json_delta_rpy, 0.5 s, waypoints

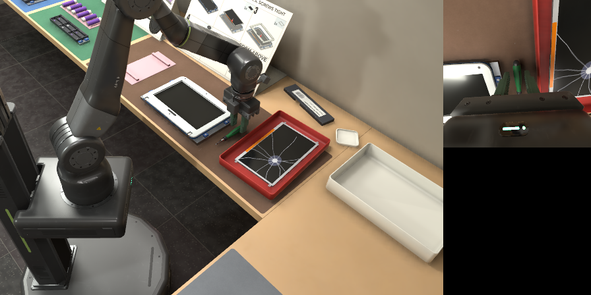R 507 164 29, 0 0 -100, 65 -76 0, 32. Base. Camera 370 -765 900, 7 69 -72, 100 -4 5

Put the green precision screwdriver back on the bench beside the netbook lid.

{"arm": {"position": {"x": -35.3, "y": 2.5, "z": 75.6}}}
